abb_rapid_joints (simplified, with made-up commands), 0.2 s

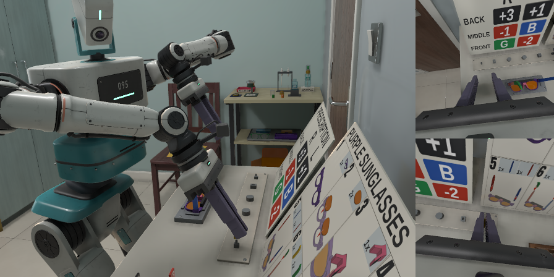R joints 109 52 -118 107 -107 54 53, 577 -240 48, 51 8 -86, 16 -99 0, 6. L joints 111 24 -90 125 -98 96 109, 416 74 154, 50 8 -86, 17 -99 0, 40. Torso joints 313. Base. Camera 784 -831 438, -39 87 -29, 92 39 -6
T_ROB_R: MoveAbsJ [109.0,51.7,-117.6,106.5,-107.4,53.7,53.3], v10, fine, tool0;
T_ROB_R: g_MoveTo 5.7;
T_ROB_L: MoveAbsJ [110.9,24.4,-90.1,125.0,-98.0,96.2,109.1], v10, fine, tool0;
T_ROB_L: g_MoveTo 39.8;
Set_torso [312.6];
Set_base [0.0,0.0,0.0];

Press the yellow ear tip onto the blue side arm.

T_ROB_R: MoveAbsJ [112.0,53.1,-116.0,109.3,-104.9,57.3,53.0], v150, fine, tool0;
T_ROB_R: g_MoveTo 0.0;
Set_base [-0.1,-0.1,0.0];
